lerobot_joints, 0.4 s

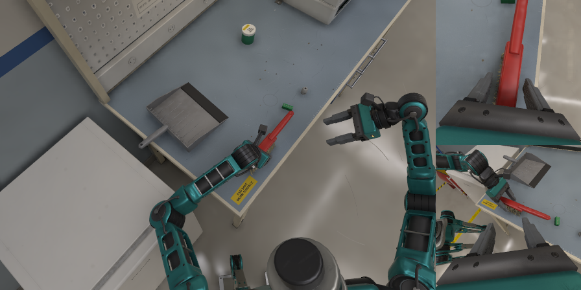R joints 63 40 -25 88 -79 99 -41, 499 -185 225, 8 74 -67, 99 -11 0, 58. L joints 60 22 -60 97 -127 78 18, 524 -1 43, 37 -38 -85, -71 -71 0, 66. Torso joints 179. Camera 159 175 973, 40 -3 -92, -9 -100 -1
{"right_j1.pos": 62.9, "right_j2.pos": 40.4, "right_j3.pos": -25.3, "right_j4.pos": 88.2, "right_j5.pos": -79.0, "right_j6.pos": 99.4, "right_j7.pos": -40.9, "right_grip.pos": 62, "left_j1.pos": 60.1, "left_j2.pos": 21.7, "left_j3.pos": -60.3, "left_j4.pos": 97.2, "left_j5.pos": -126.6, "left_j6.pos": 78.5, "left_j7.pos": 17.9, "left_grip.pos": 70, "t1.pos": 179.3}

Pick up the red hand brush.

{"right_j1.pos": 62.9, "right_j2.pos": 40.4, "right_j3.pos": -25.3, "right_j4.pos": 88.2, "right_j5.pos": -79.0, "right_j6.pos": 99.4, "right_j7.pos": -40.9, "right_grip.pos": 62, "left_j1.pos": 60.2, "left_j2.pos": 21.6, "left_j3.pos": -60.2, "left_j4.pos": 96.9, "left_j5.pos": -126.4, "left_j6.pos": 78.4, "left_j7.pos": 17.5, "left_grip.pos": 29, "t1.pos": 179.3}
